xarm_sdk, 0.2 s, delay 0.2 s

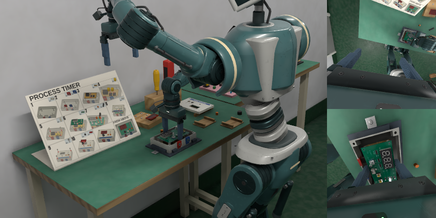R 367 76 47, 1 0 -100, 100 0 1, 71. L 321 345 438, 0 0 -100, 0 -100 0, 110. Base. Camera -751 1198 818, 67 -64 -38, -71 -71 -4
right.set_servo_cartesian([366.6, 75.7, 46.6, 179.6, 0.2, 89.7])
right.set_gripper_position(547)
left.set_servo_cartesian([321.5, 344.7, 438.4, 180.0, 0.0, 0.0])
left.set_gripper_position(850)
base.move(0.0, 0.0, 0.0)

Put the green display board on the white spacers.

right.set_servo_cartesian([366.6, 76.1, 39.7, 179.6, 0.2, 89.7])
right.set_gripper_position(470)
